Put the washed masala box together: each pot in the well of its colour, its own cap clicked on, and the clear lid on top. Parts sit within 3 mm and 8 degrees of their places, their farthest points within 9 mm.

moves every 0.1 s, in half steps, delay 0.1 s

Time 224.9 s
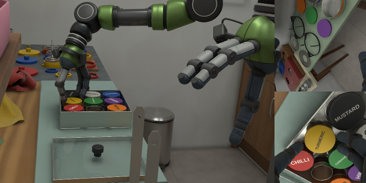C517 R458592530501600502553498585056t500463645i512536646m488536646e551519532 L530543372445572457557569544126t500575645i512426647m488426647e616517438

R522494572499518502500
R531502597499526502500
R537504612499532502500
R537506619500534500500
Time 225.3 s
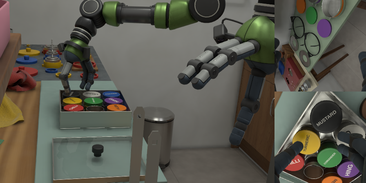C517 R462590541501600500562499579056t500463645i512536646m488536646e555520534 L530543372445572457557569544126t500575645i512426647m488426647e616517438

R537504619500534500500
R538504614500532500500
R533504598502526501500
R527504576503520499500
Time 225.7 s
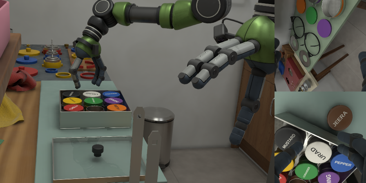C517 R467591560501600499575500566056t500463645i512536646m488536646e557520536 L530543372445572457557569544126t500575645i512426647m488426647e616517438

R517502548
hold
hold
R502498501500500500500
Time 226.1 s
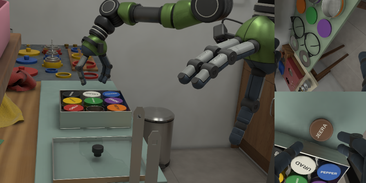C517 R470592568501600500579499561056t500463645i512536646m488536646e557520537 L530543372445572457557569544126t500575645i512426647m488426647e616517438

R503498499
hold
R503510499t500496500i500504500m500504500
R503530499
R503554499
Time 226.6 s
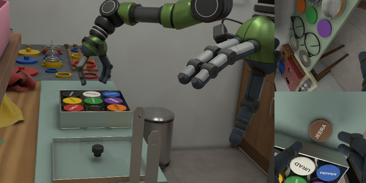C517 R470594568501600500579499561062t500460645i512539646m488539646e557520537 L530543372445572457557569544126t500575645i512426647m488426647e616517438

R503570499
R503570499502500501500
R502560501
R503542499
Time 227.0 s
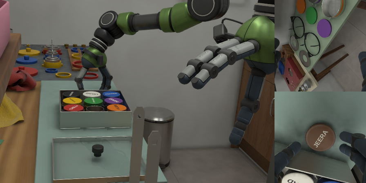C517 R470603568501600500579499561064t500459645i512540646m488540646e555520538 L530543372445572457557569544126t500575645i512426647m488426647e616517438

hold
hold
hold
Rt500500501
hold
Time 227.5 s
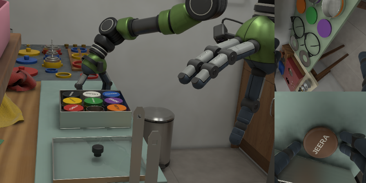C517 R470607568501600501579499561064t500459645i512540646m488540646e553519539 L530543372445572457557569544126t500575645i512426647m488426647e616517438

Rt500504501i500496501m500496501
Rt500505500i500495500m500495500
Ri500495500m500495500
R502502501t500505500i500495500m500495500
Rt500505500i500495500m500495500
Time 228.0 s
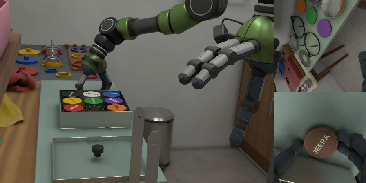C517 R470607568500600501579499561056t500462645i512535647m488535646e554519539 L530543372445572457557569544126t500575645i512426647m488426647e616517438

Rt500505500i500495500m500495500
Rt500502500i500499500m500499500
Rt500508499i500495499m500495499
Rt500514497i500491498m500491498
Rt500516497i500489498m500490498
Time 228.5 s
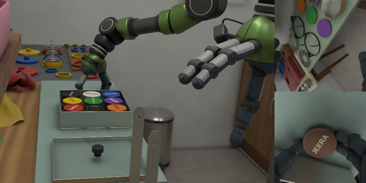C517 R470607568500600501579499561052t500464645i512533647m488533646e553519539 L530543372445572457557569544126t500575645i512426647m488426647e616517438

R503498499i500488498m500489498
R503476499t500515497
R503450499
R502412496500496500500
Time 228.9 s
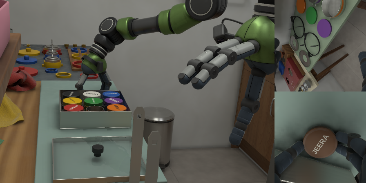C517 R470606568501600501579499561050t500465645i512533646m488533646e554520538 L530543372445572457557569544126t500575645i512426647m488426647e616517438

R504394484500490500500
R510410448500486500500
R515442410501482498500
R519474378499480497500
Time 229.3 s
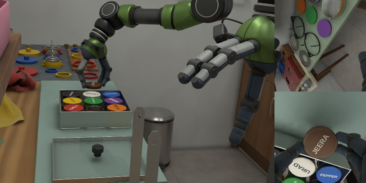C517 R471591564501600501576499565050t500465645i512533646m488533646e560521535 L530543372445572457557570544126t500575645i512426647m488426647e616517438

R520490365498480499500
R520498360500480500500
R520500360500480500500
R522500361498480499500
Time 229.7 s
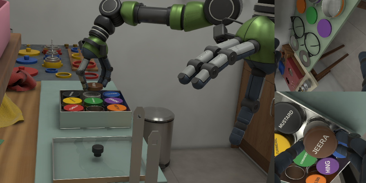C517 R473589543501600502568498573050t500465645i512533646m488533646e567521530 L530543372445572457557569544126t500575645i512426647m488426647e616517438

R521500366497480501500
R518500384497484501500
R513500409497488501500
R510500444
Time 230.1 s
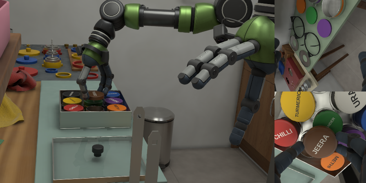C517 R476590522501600502560498580050t500465645i512533646m488533646e571521529 L530543372445572457557569544126t500575645i512426647m488426647e616517438

hold
hold
hold
hold
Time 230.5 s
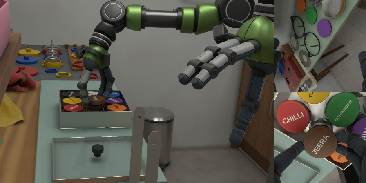C517 R476590517501600501559499581050t500465645i512533646m488533646e572521529 L530543372445572457557569544126t500575645i512426647m488426647e616517438

R502516501
R504532500502498501500
R502538501
R502534501
